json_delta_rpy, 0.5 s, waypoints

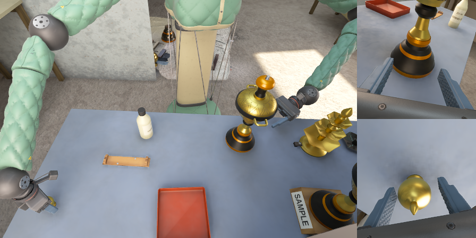R 873 -731 32, 0 -1 -100, 68 73 0, 67. L 634 196 96, 29 -90 -31, -95 -31 0, 73. Base. Camera 1137 -276 792, -62 7 -78, 12 99 0

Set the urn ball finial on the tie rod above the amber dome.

{"right": {"position": {"x": -0.1, "y": -0.4, "z": 0.4}, "rotation": {"roll": 0.1, "pitch": 0.1, "yaw": 0.0}, "grip": 0.34}, "left": {"position": {"x": 0.0, "y": -0.2, "z": 0.0}}, "base": {"forward": 0.1, "left": -0.1, "turn_left": 0.0}}
